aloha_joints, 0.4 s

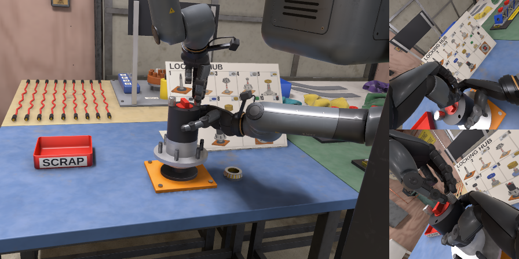R joints -21 0 -31 100 26 -4 45, 479 17 164, 41 88 -26, 91 -42 0, 77, tips 17 1 124, 28 94 125, 6 95 125, -17 94 121. L joints 116 30 -146 114 -8 -25 152, 470 -18 237, -1 -1 -100, -81 59 0, 10, tips 15 -32 123, 25 -59 124, 6 -60 123, -14 -43 56. Torso joints 910. Base. Camera -294 539 505, 76 -55 -36, -56 -83 8
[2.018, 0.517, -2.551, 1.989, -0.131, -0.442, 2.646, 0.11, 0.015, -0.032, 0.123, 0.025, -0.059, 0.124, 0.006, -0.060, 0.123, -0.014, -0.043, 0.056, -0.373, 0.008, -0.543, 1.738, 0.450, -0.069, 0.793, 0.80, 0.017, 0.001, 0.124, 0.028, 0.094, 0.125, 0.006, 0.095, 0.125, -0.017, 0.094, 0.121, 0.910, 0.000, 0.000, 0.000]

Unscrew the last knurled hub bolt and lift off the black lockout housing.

[2.078, 0.331, -2.403, 2.102, 0.747, -0.858, 2.716, 0.00, 0.020, -0.053, 0.115, 0.024, -0.050, 0.121, 0.006, -0.053, 0.120, -0.013, -0.042, 0.057, -0.375, 0.003, -0.543, 1.735, 0.448, -0.067, 0.791, 0.65, 0.021, 0.042, 0.119, 0.030, 0.069, 0.125, 0.005, 0.081, 0.123, -0.022, 0.088, 0.121, 0.911, 0.000, 0.000, 0.000]
